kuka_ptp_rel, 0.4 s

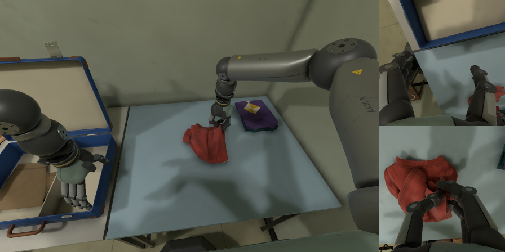R joints 101 23 -124 74 -64 17 -124, 625 -209 843, 0 -1 -100, -8 -100 1, 1, tips 0 -3 141, 23 -1 142, 0 16 148, -23 6 145. L joints 120 59 -121 139 -76 6 -31, 369 265 931, 0 0 -100, 95 -30 0, 122, tips 0 71 145, 23 -69 147, 0 -69 147, -23 -69 147. Torso joints 705. Base. Head -7 49. Camera 133 -9 1429, 65 -8 -75, -12 -99 0

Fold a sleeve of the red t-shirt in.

R: PTP_REL {A1 4.27, A2 4.04, A3 1.90, A4 8.61, A5 -3.01, A6 -1.00, A7 3.09}
R: GRIP(0.0)
R: SET_thumb({thumb_x 0.0, thumb_y 0.9, thumb_z -0.5})
R: SET_middle({middle_x 0.0, middle_y -1.2, middle_z 0.2})
R: SET_ring({ring_x 0.0, ring_y -1.0, ring_z 0.3})
L: GRIP(122.9)
